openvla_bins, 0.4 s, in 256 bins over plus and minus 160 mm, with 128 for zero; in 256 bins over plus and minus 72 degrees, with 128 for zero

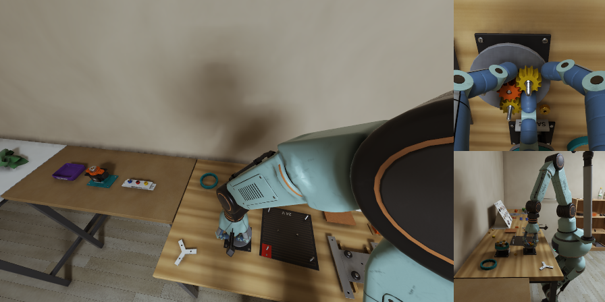R 21 289 575, -1 73 68, -79 -42 44, 30, tips 0 -23 146, 20 11 146, -21 11 146. Base. Camera 669, 0 -74 -68

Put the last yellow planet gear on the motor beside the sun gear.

128 117 118 128 128 128 54 128 128 128 128 128 128 128 128 128 128 128 128
